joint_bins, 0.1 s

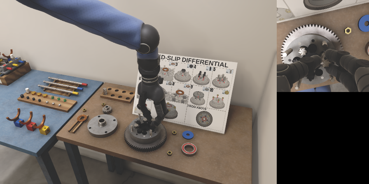R joints 118 11 114 103 53 21 -64, 555 -768 897, -2 -2 -100, -77 -64 3, 6, tips 0 -14 176, 15 13 178, -15 16 178. Torso joints 617. Base. Camera -131 -587 1524, 81 -15 -57, -22 -97 -6

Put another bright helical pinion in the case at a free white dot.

127 128 128 128 128 127 128 0 128 128 128 128 128 128 128 128 128 128 128 128 128
